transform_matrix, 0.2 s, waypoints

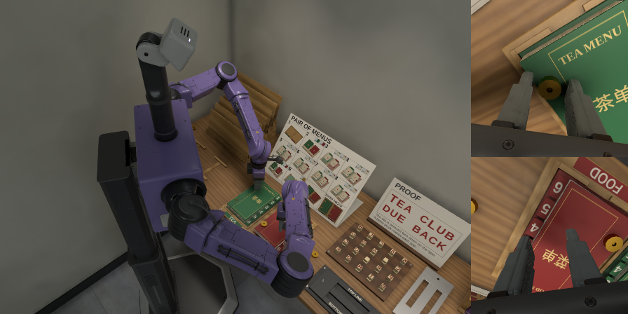R 423 -137 93, -2 -1 -100, -93 38 1, 38. L 388 131 50, 0 0 -100, -24 -97 0, 38. Base. Camera 67 -757 1177, 17 68 -72, 97 -24 0
right matrix: -0.378 -0.926 -0.019 0.423 -0.926 0.378 -0.011 -0.137 0.017 0.014 -1.000 0.093; gripper: 0.038
left matrix: 0.970 -0.241 -0.001 0.388 -0.241 -0.970 0.000 0.131 0.000 0.000 -1.000 0.050; gripper: 0.038
base: 0.000 0.000 0.000

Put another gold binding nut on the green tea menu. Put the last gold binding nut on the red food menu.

right matrix: -0.469 -0.883 -0.016 0.477 -0.883 0.469 -0.011 -0.184 0.017 0.009 -1.000 0.081
left matrix: 0.957 0.289 0.017 0.390 0.289 -0.957 0.004 0.136 0.017 0.001 -1.000 0.061
